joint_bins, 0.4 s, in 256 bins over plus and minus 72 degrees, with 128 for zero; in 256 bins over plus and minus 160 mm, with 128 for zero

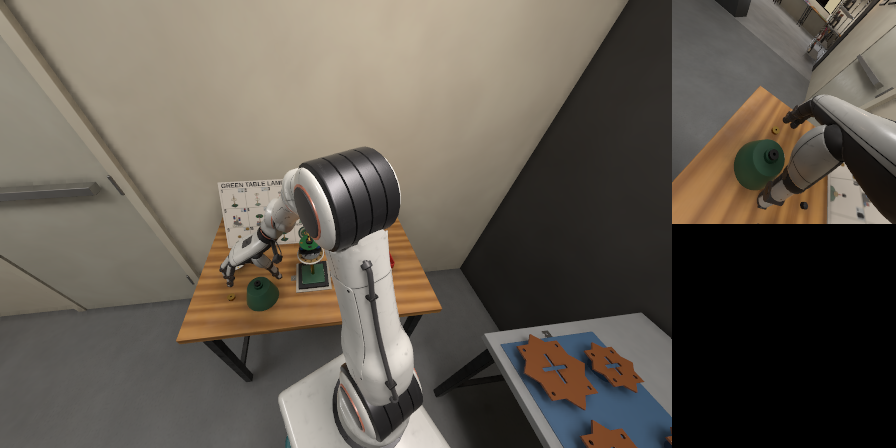R joints -2 15 120 42 50 -120, 542 146 124, 1 0 -100, 38 93 0, 136, tips 21 -15 175, 34 148 177, 9 149 178, -14 57 94, -30 56 85. Torso joints 485. Camera 14 116 797, 64 -36 -68, -49 -87 0

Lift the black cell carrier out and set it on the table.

128 127 128 126 129 130 248 128 137 129 128 121 129 128 123 128 128 128 128 128 128 128 128
